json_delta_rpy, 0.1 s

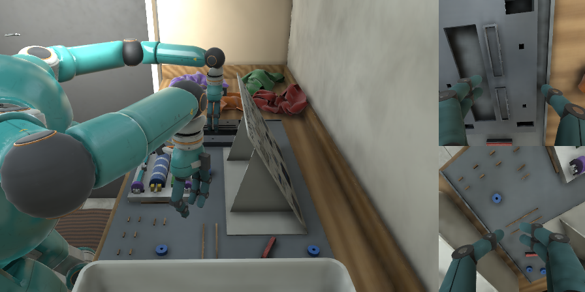R 381 -318 133, -1 0 -100, 74 67 -1, 25, tips 0 -22 145, 12 20 146, -12 20 146. L 624 243 40, 0 -3 -100, 45 89 -2, 99, tips 0 59 146, 12 -58 146, -12 -58 147. Base. Camera 244 -899 606, 29 83 -49, 94 -33 0

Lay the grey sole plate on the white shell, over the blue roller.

{"left": {"position": {"x": -0.1, "y": -0.3, "z": -0.9}}}
